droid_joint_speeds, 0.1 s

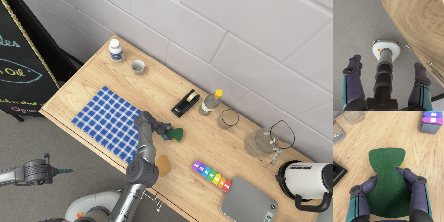R joints 107 41 30 53 86 85 32, 362 -490 883, -29 -71 -64, -93 38 0, 18, tips 0 -14 93, 8 15 94, -8 15 95. L joints 120 10 70 104 117 70 -5, 275 -9 921, 0 0 -100, 0 -100 0, 83, tips 0 50 96, 8 -49 97, -8 -49 97. Torso joints 263. Camera 176 -327 1789, 31 -17 -94, -20 -97 11

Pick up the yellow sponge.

[0.26, 0.12, -0.07, 0.37, -0.08, 0.09, 0.13, 1.00, 0.000, -0.059, 0.062, 0.000, 0.041, 0.048, 0.000, 0.051, 0.040, 0.00, 0.00, 0.00, 0.00, 0.00, 0.00, 0.00, 0.00, 0.000, 0.000, 0.000, 0.000, 0.000, 0.000, 0.000, 0.000, 0.000, 0.000]
